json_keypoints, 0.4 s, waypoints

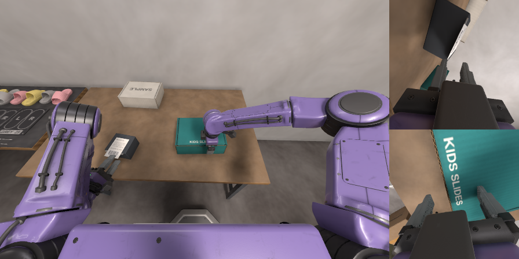R 471 -73 104, 17 0 -99, 99 3 17, 94. L 380 380 97, 96 -17 -22, 25 21 94, 30. Base. Head 0 53. Camera 124 0 673, 61 0 -80, 0 -100 0
{"right": {"points": [451.1, -73.3, 222.3, 414.9, -74.5, 94.5, 527.1, -71.6, 113.4]}, "left": {"points": [264.8, 399.9, 123.6, 386.4, 385.2, 121.0, 373.7, 374.5, 73.5]}, "base": [0.0, 0.0, 0.000], "head": [-0.001, 0.921]}

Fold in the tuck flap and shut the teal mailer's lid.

{"right": {"points": [452.8, -73.6, 212.5, 415.0, -74.4, 85.2, 527.4, -71.6, 102.6]}, "left": {"points": [248.1, 444.9, 122.6, 368.2, 421.2, 115.5, 355.2, 423.5, 67.0]}, "base": [0.0, 0.0, 0.001]}
